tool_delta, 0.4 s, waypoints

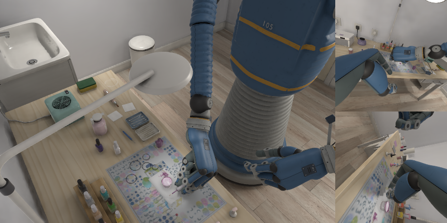R 46 884 474, -57 74 -35, 53 1 -85, 0, tips 27 57 198, 30 91 200, 11 72 101, -18 68 90. L 310 808 535, -50 63 59, 76 0 65, 26, tips 26 -38 198, 28 -112 199, 11 -70 119, -18 -64 106. Camera 932, -1 72 70, 100 1 0

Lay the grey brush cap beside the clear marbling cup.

R514500514499500500501t501511497i502488496m500500500r500500500 L500500500500500500499t500500500i500500500m500500499r500500500
